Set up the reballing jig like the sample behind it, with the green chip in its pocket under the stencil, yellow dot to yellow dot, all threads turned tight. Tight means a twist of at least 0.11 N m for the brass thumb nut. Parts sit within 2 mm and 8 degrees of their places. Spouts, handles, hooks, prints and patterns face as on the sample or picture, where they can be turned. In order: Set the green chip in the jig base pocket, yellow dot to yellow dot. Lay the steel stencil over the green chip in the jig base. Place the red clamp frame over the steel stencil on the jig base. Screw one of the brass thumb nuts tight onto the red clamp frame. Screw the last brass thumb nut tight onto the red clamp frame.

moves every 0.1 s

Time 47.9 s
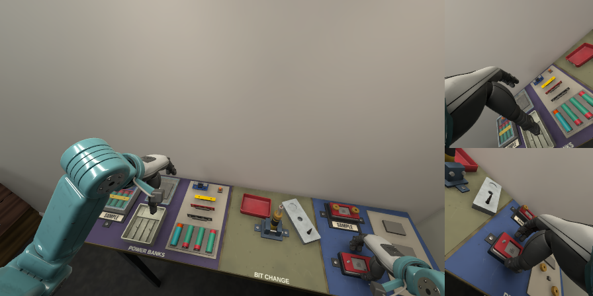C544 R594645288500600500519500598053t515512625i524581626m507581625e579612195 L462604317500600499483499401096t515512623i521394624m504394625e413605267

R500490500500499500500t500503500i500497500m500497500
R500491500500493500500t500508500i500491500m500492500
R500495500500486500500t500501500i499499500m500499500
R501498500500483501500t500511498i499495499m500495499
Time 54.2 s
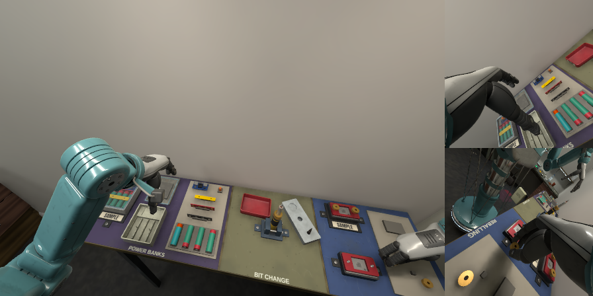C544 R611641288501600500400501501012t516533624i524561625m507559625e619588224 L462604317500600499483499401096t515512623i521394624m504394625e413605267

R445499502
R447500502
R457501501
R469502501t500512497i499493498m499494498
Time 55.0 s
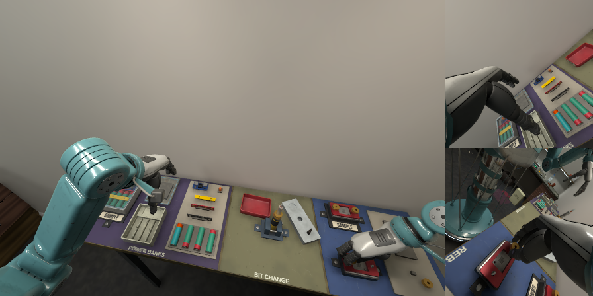C544 R587641288500600500400500501012t516533625i524561625m506559625e614595222 L462604317500600499483499401096t515512623i521394624m504394625e413605267

hold
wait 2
R500500501
R500501501
R499503501
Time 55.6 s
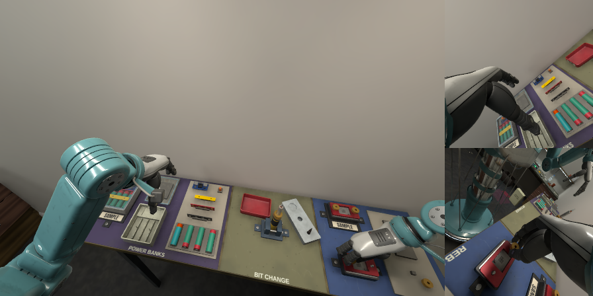C544 R587642288500600500400500501012t516533625i524561625m506559625e613595222 L462604317500600499483499401096t515512623i521394624m504394625e413605267

R499504501
R499504500
R500504500
hold
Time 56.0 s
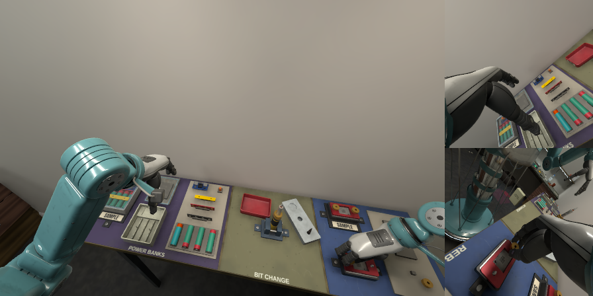C544 R586643288500600500400500501012t516533625i524561625m506558625e613595222 L462604317500600499483499401096t515512623i521394624m504394625e413605267

R500502500500502500500
R500501500500513500500t499513496m500495498e496504489
R500501501500527500500
R500501500500541500500
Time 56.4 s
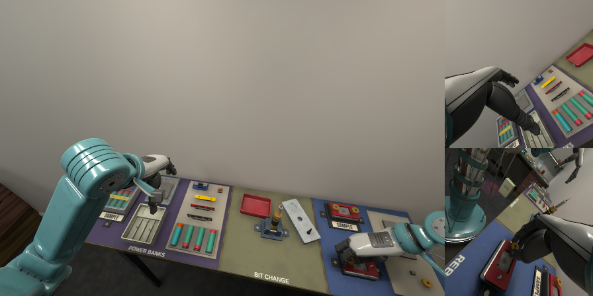C544 R587644289500600500404500527012t515533625i524560625m506558625e612597217 L462604317500600499483499401096t515512623i521394624m504394625e413606267

R500501500500551500500e486510456
R500501500500556500500
R501501500500557500500e465519461
R501501500501557500500
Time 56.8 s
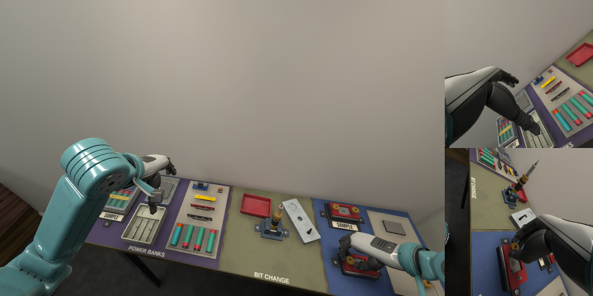C544 R587644288500600499452501588012t514532625i524560625m506558625e603602200 L462604317500600499483499401096t515512623i521394624m504394625e413605267

R501501500501557500500e440528479
R501501501500556500500
R501501500500557500500e430524503
R501501499500557499500t502514495i499495498m500496498e449515508
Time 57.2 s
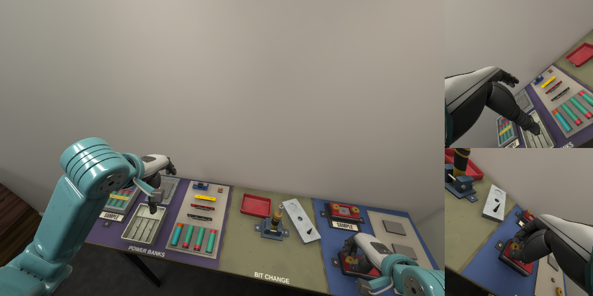C544 R587644288499600500531501595012t514532625i524560625m506558625e577613195 L462604317500600499483499401096t515512623i521394624m504394625e413605267

R501501499500555499500e473509515
R501501500500548500500e490506519
R501500500500537500500e498504520
R501500500500521499500e501502513
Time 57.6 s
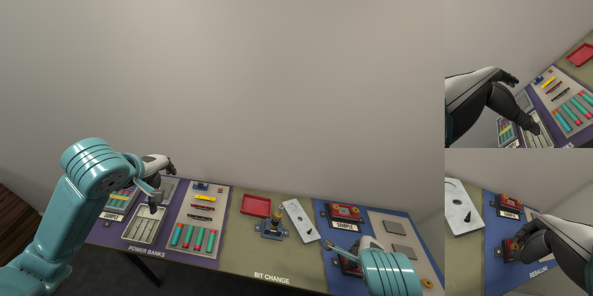C544 R587644288499600500580501560012t515532624i524560625m506559625e570616202 L462604317500600499483499401096t515512623i521394624m504394625e413605267

R501500500500508499500
hold
hold
R503500509500499500500t501507498i499497499m500498499e511499508
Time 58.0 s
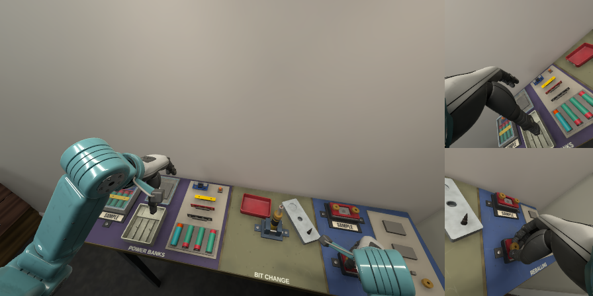C544 R587644288500600500582500557012t515532624i524560625m506558625e570616203 L462604317500600499483499401096t515512623i521394624m504394625e413605267

R505500516500497500500t499500500i500499500m500499500e514500515
R506500518500496500500t501501500i500502501m500502501e511500515
R508501515500497500500t501504499i501504500m500503500
R510500509500497499500t499504499i500504500m500504500
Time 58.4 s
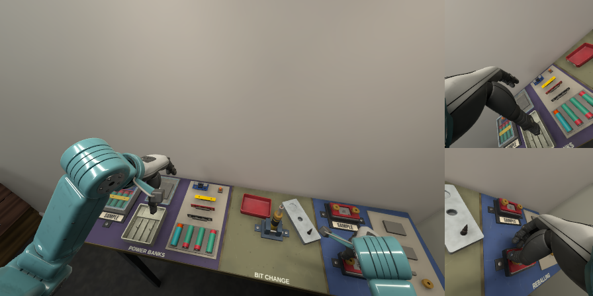C544 R589644294500600500580500560018t516528625i524561625m506560625e574616208 L462604317500600499483499401096t515512623i521394624m504394625e413605266

R511500504500496500500t498501499i500504500m500504500
R510500500500496500500t498495499i500507500m500509500
R510500497500496500500i500506500
R508501493500496500500t496493500i500504501
